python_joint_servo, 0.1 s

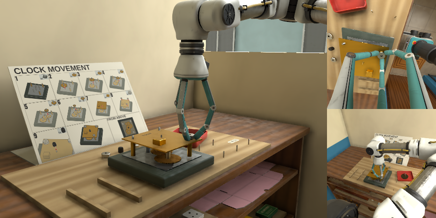R joints 117 33 -103 125 103 -79 -72, 489 -39 100, 0 0 -100, -94 34 0, 17, tips 0 -15 198, 13 8 199, -12 9 199. Torso joints 255. Base. Camera 31 577 320, 65 -73 -20, -75 -67 0
arm.servo_j([2.048, 0.574, -1.802, 2.177, 1.794, -1.380, -1.252])
arm.gripper.move(0.017)
arm.move_thumb(0.000, -0.015, 0.198)
arm.move_index(0.013, 0.008, 0.199)
arm.move_middle(-0.012, 0.009, 0.199)
torso.move(0.255)
base.move(0.000, 0.000, 0.000)

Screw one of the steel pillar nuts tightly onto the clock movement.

arm.servo_j([2.085, 0.565, -1.839, 2.175, 1.812, -1.348, -0.597])
arm.gripper.move(0.019)
arm.move_thumb(0.000, 0.007, 0.190)
arm.move_index(-0.017, -0.011, 0.184)
arm.move_middle(0.017, -0.011, 0.184)
